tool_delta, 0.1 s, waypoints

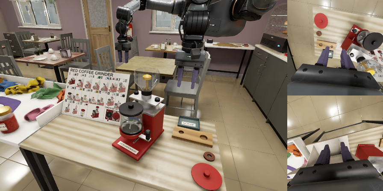R -135 280 1036, -1 100 -1, 93 0 -37, 36. L 162 228 526, 0 100 1, -94 0 33, 38. Base. Camera 1344, 0 47 88, 100 -1 0

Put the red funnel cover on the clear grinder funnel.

R500500501500500500500 L523455514501500504500 B500500500
